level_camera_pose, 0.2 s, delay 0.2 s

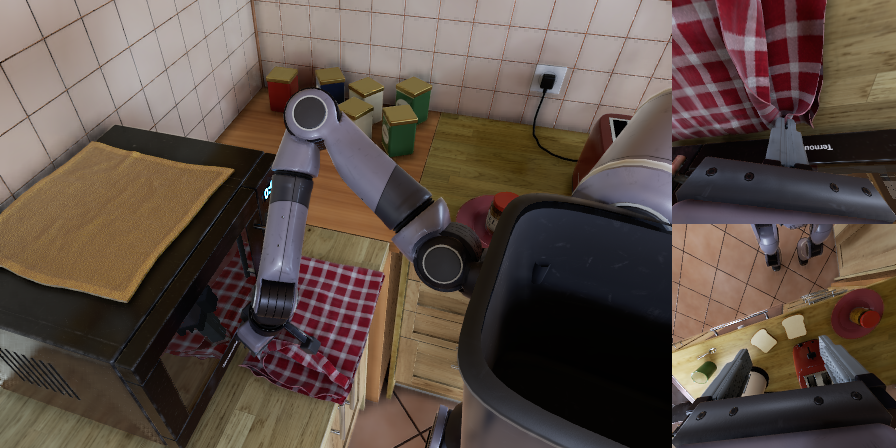R 640 443 617, 0 100 0, -90 0 44, 94. L -165 805 501, -27 94 18, -62 -3 -79, 2. Camera 844, -1 69 72, 100 2 0
R660611404500600500410500544094 L459701375473594518438497421002

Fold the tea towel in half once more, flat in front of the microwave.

L457704374471594518439496421000
